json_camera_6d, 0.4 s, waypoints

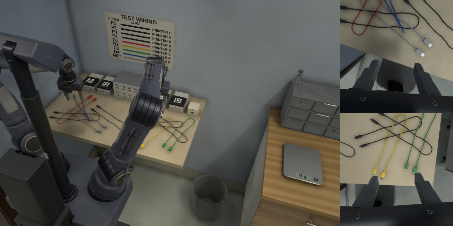R -57 -56 1326, 1 61 79, 98 15 -13, 60. L -472 -75 1423, -2 68 74, 100 6 -2, 59. Base. Camera 1116, 3 -75 -66
{"right": {"position": [-0.057, -0.056, 1.326], "rotation": [0.194, -0.776, 0.600, 0.981, 0.148, -0.125], "gripper": 0.060}, "left": {"position": [-0.472, -0.075, 1.423], "rotation": [0.060, -0.734, 0.677, 0.998, 0.059, -0.025], "gripper": 0.059}, "base": [0.000, 0.000, 0.000]}

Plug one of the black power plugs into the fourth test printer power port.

{"right": {"position": [-0.135, -0.061, 1.384], "rotation": [0.041, -0.926, 0.376, 0.999, 0.042, -0.005], "gripper": 0.021}, "left": {"position": [-0.535, -0.010, 1.440], "rotation": [-0.168, -0.792, 0.587, 0.984, -0.099, 0.148], "gripper": 0.024}, "base": [0.000, 0.000, 0.000]}
